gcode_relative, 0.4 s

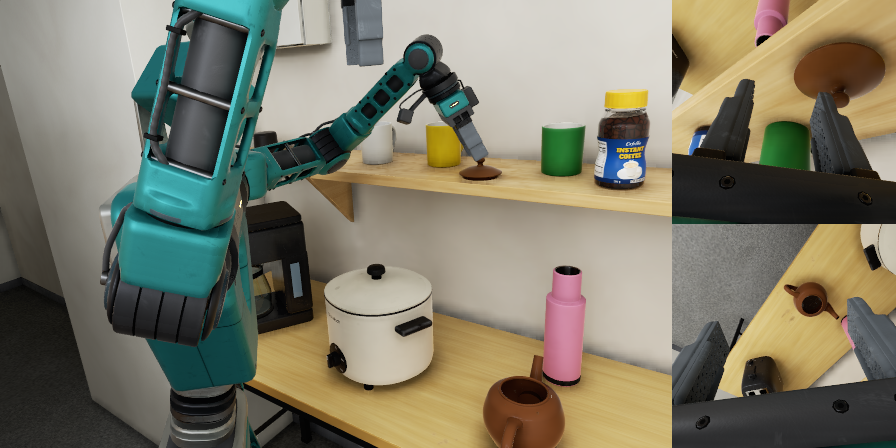R 284 8 1388, 0 0 -100, 0 100 0, 94. L 540 290 1193, 46 -6 -89, 14 99 1, 46. Camera 167 -676 1394, 9 95 -31, 99 -12 -8

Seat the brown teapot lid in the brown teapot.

T2 G91 G1 X19.4 Y42.8 Z8.6 A0.1 B3.4 C-0.3 S45.9
